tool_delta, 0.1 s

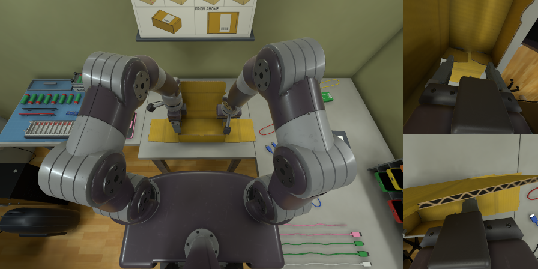R 107 659 422, 0 96 28, 100 0 3, 0. L -107 656 400, 0 100 -1, 3 -1 -100, 77. Base. Head 0 63. Camera 1536, 0 89 46, 100 0 0

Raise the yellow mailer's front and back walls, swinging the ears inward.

R499500504500499500500 L500495510500500499503 B500500500 E501499
